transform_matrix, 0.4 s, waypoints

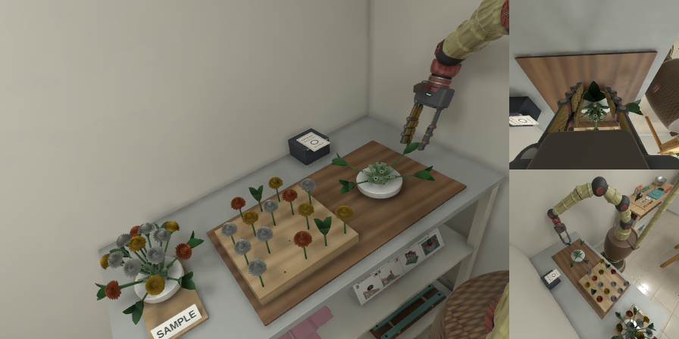R 622 -125 117, -12 40 -91, -95 -30 -1, 44. Base. Camera -161 455 761, 81 -5 -59, -21 -96 -20
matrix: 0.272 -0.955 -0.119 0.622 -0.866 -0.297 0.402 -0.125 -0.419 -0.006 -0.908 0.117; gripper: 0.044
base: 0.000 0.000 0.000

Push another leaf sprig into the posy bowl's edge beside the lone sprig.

matrix: 0.272 -0.955 -0.119 0.619 -0.866 -0.297 0.403 -0.116 -0.420 -0.007 -0.907 0.113; gripper: 0.030
